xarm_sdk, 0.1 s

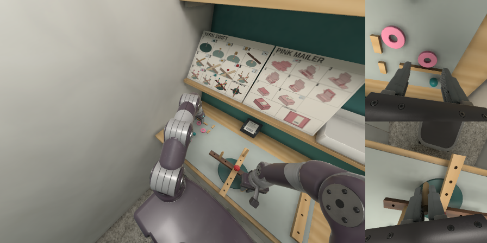R 315 -60 153, 1 -1 -100, -43 90 -1, 13. L 579 428 65, 30 1 -95, -2 100 0, 57. Base. Camera -1 57 813, 47 46 -75, 70 -72 0
right.set_servo_cartesian([315.5, -60.0, 153.2, -179.4, 0.3, -154.6])
right.set_gripper_position(122)
left.set_servo_cartesian([579.1, 427.6, 64.6, 179.9, 17.5, -179.1])
left.set_gripper_position(520)
base.move(0.0, 0.0, 0.0)

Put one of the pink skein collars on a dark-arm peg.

right.set_servo_cartesian([309.9, -33.3, 155.5, -179.8, 0.1, -149.6])
right.set_gripper_position(3)
left.set_servo_cartesian([579.1, 427.5, 64.7, 179.9, 17.5, -179.1])
base.move(-0.1, -0.1, 0.0)
